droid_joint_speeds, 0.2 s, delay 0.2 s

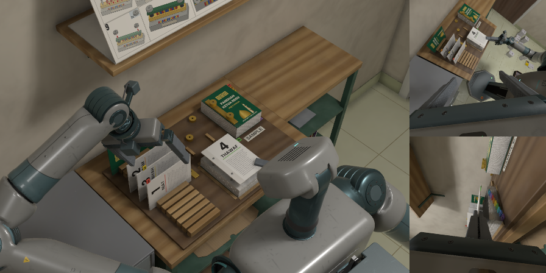R joints -37 34 17 127 -57 26 5, 437 -315 78, 83 56 1, 0 1 -100, 2. L joints 108 42 -65 121 125 -86 41, 416 86 418, -4 -45 -89, -74 -59 33, 128. Torso joints 731. Base. Camera -319 632 1512, 49 -46 -74, -65 -76 5

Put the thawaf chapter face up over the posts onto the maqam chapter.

[0.00, -0.01, 0.00, -0.01, 0.00, 0.01, -0.01, 0.89, 0.00, 0.00, 0.00, 0.00, 0.00, 0.00, 0.00, 0.00, 0.000, 0.000, 0.000, 0.00]
